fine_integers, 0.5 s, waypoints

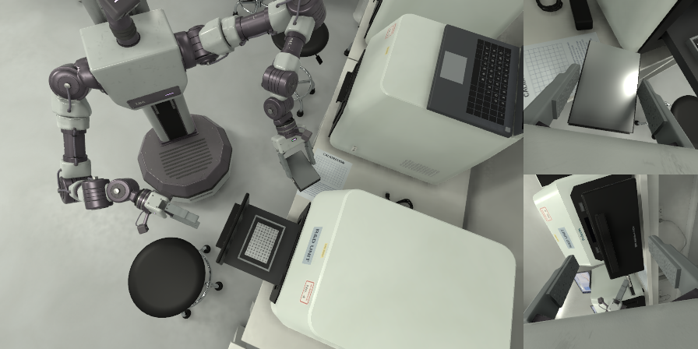R 598 -10 897, 70 70 -14, -9 -10 -99, 104. L 554 372 864, 73 11 -67, 15 -99 1, 84. Camera 820 73 1751, -31 18 -93, 39 92 4
59831,-975,89720,-16154,6640,-5870,10359,55356,37174,86402,-28155,-2173,-12446,8439

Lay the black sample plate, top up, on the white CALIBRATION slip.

59800,-933,89742,-16143,6644,-5890,10359,57521,44894,82153,-25575,-7881,-11305,8061
